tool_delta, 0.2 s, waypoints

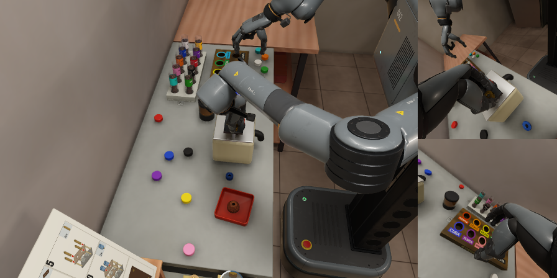R 134 646 967, -1 100 0, -99 -1 16, 73, tips 17 2 123, 28 91 125, 6 91 125, -13 40 67. L 62 668 619, 0 100 -1, -40 -1 -92, 16, tips 19 -29 123, 25 -63 125, 6 -61 124, -14 -43 56. Base. Camera 1642, -2 76 65, 100 2 0

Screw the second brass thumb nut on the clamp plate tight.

R500499500500500500501t500500500i500501500m500501500r500500500 L501498502500501504486t495486496i500507498m500504498r500500500 B500500500
